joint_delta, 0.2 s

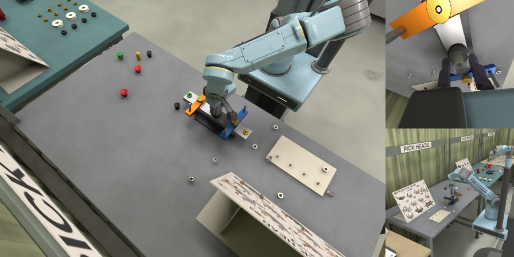R joints -44 45 -69 107 27 75 34, 536 -8 96, 0 0 -100, -99 16 0, 33. Torso joints 481. Base. Camera 951 228 775, -40 -31 -86, -63 78 1

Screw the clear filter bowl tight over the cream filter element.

R478554427505530561701467 B500500500
